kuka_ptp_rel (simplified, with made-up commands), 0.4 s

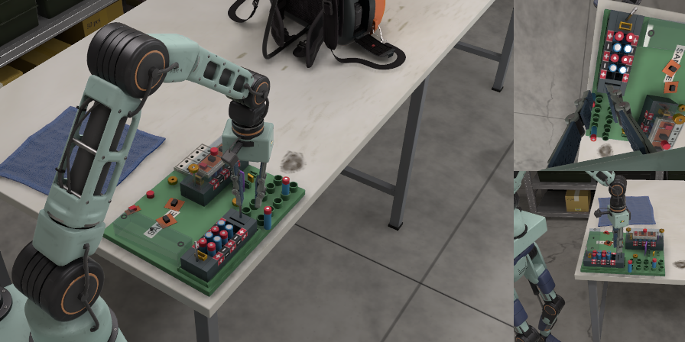R joints -18 28 3 104 -2 49 -26, 484 164 1014, 0 -1 -100, -74 68 -1, 28. Torso joints 423. Base. Camera -101 -791 2066, 40 64 -66, 84 -54 0

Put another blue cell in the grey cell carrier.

PTP_REL {A1 -1.68, A2 8.50, A3 -3.45, A4 -9.48, A5 2.46, A6 0.83, A7 12.48}
